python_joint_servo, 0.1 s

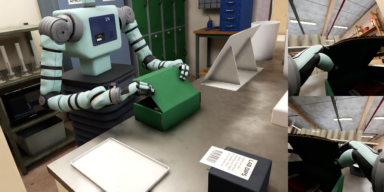R joints -9 18 -1 115 90 -22 -25, 447 -209 132, 65 63 -42, 66 -18 73, 0, tips 10 37 101, 18 49 104, 3 50 104. L joints 20 11 -26 89 109 -26 -42, 493 -40 131, 25 -88 -41, -64 16 -75, 5, tips 12 -34 102, 18 -51 104, 4 -51 104. Torso joints 371. Base. Camera 861 -873 456, -52 76 -39, 85 52 -9
right.servo_j([-0.151, 0.315, -0.014, 2.013, 1.566, -0.385, -0.432])
right.gripper.move(0.000)
right.move_thumb(0.010, 0.037, 0.101)
right.move_index(0.018, 0.049, 0.104)
right.move_middle(0.003, 0.050, 0.104)
left.servo_j([0.357, 0.194, -0.445, 1.554, 1.905, -0.456, -0.730])
left.gripper.move(0.005)
left.move_thumb(0.012, -0.034, 0.102)
left.move_index(0.018, -0.051, 0.104)
left.move_middle(0.004, -0.051, 0.104)
torso.move(0.371)
base.move(0.000, 0.000, 0.000)

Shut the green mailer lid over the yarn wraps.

right.servo_j([-0.149, 0.314, -0.016, 2.009, 1.568, -0.386, -0.437])
right.move_thumb(0.014, 0.057, 0.091)
right.move_index(0.017, 0.032, 0.097)
right.move_middle(0.004, 0.040, 0.100)
left.servo_j([0.352, 0.198, -0.437, 1.559, 1.912, -0.465, -0.736])
left.move_index(0.018, -0.050, 0.104)
left.move_middle(0.004, -0.052, 0.104)
base.move(0.000, 0.000, 0.001)
